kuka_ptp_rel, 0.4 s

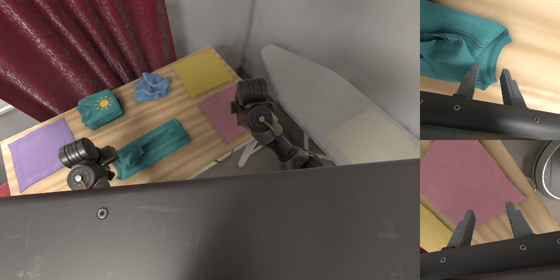R joints 16 10 -37 109 32 -110 96, 478 -155 988, 21 0 -98, -98 1 -21, 50. L joints -8 -6 24 116 -4 -99 -173, 353 363 904, 13 2 -99, -47 88 -4, 35. Torso joints 945. Base. Camera 109 -5 1617, 40 -4 -91, -9 -100 0

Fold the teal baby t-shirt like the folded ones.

R: PTP_REL {A1 0.02, A2 0.02, A3 -0.04, A4 0.05, A5 -0.01, A6 -0.05, A7 0.05}
L: PTP_REL {A1 0.00, A2 -0.51, A3 1.34, A4 -4.79, A5 -4.87, A6 4.99, A7 3.48}
